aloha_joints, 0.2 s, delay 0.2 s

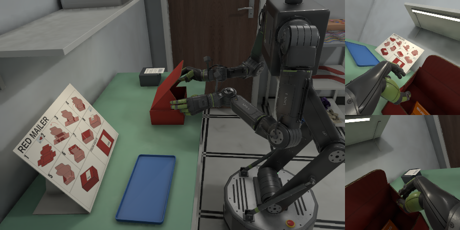R joints 9 17 -46 112 -54 -73 139, 505 -109 939, 88 31 -36, 39 -90 17, 0, tips 18 39 124, 25 54 127, 6 50 124, -10 43 56, -22 42 51. L joints 3 23 -48 115 -62 -67 147, 474 118 935, 89 -37 -28, -43 -87 -22, 45, tips 15 -17 125, 24 -77 126, 7 -77 125, -10 -40 66, -22 -40 58. Torso joints 464. Base. Camera 308 1133 1517, 16 -83 -53, -99 -13 -8
[0.058, 0.406, -0.832, 2.011, -1.080, -1.175, 2.573, 0.47, 0.015, -0.017, 0.125, 0.024, -0.077, 0.126, 0.007, -0.077, 0.125, -0.010, -0.040, 0.066, -0.022, -0.040, 0.058, 0.161, 0.302, -0.809, 1.957, -0.944, -1.272, 2.428, 0.00, 0.018, 0.039, 0.124, 0.025, 0.054, 0.127, 0.006, 0.050, 0.124, -0.010, 0.043, 0.056, -0.022, 0.042, 0.051, 0.464, 0.000, 0.000, 0.000]

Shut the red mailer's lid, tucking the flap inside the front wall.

[0.151, 0.782, -0.779, 2.262, -0.521, -1.082, 2.292, 0.47, 0.015, -0.017, 0.124, 0.023, -0.077, 0.126, 0.007, -0.077, 0.125, -0.010, -0.040, 0.065, -0.021, -0.039, 0.059, 0.163, 0.307, -0.812, 1.952, -0.928, -1.266, 2.416, 0.00, 0.012, 0.065, 0.112, 0.018, 0.033, 0.117, 0.006, 0.046, 0.122, -0.010, 0.044, 0.055, -0.021, 0.041, 0.051, 0.463, 0.000, 0.000, 0.000]
